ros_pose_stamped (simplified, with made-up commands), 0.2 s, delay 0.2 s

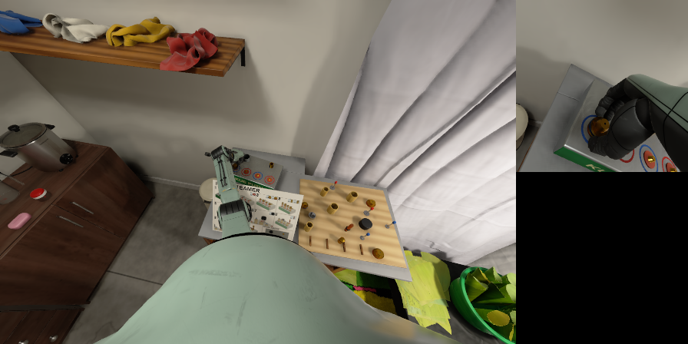R 790 109 882, 1 0 -100, 86 -50 1, 41, tips 19 25 149, 31 85 149, 8 86 150, -14 52 68. Base. Camera 104 30 1727, 60 -6 -80, -7 -100 2
pose: {position: {x: 0.7899, y: 0.1089, z: 0.8816}, orientation: {x: 0.867, y: 0.498, z: 0.003, w: 0.002}}
gripper: {position: 0.0407}
thumb: {thumb_x: 0.0189, thumb_y: 0.0255, thumb_z: 0.1488}
index: {index_x: 0.0306, index_y: 0.0846, index_z: 0.1495}
middle: {middle_x: 0.0079, middle_y: 0.0859, middle_z: 0.1498}
ring: {ring_x: -0.0141, ring_y: 0.0518, ring_z: 0.0678}
base: {forward: 0.0000, left: 0.0000, turn_left: 0.000}

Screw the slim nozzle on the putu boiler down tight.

pose: {position: {x: 0.7891, y: 0.1074, z: 0.8815}, orientation: {x: 0.736, y: 0.677, z: 0.004, w: 0.002}}
gripper: {position: 0.0449}
thumb: {thumb_x: 0.0198, thumb_y: 0.0241, thumb_z: 0.1482}
index: {index_x: 0.0306, index_y: 0.0876, index_z: 0.1495}
middle: {middle_x: 0.0079, middle_y: 0.0879, middle_z: 0.1490}
ring: {ring_x: -0.0134, ring_y: 0.0486, ring_z: 0.0793}
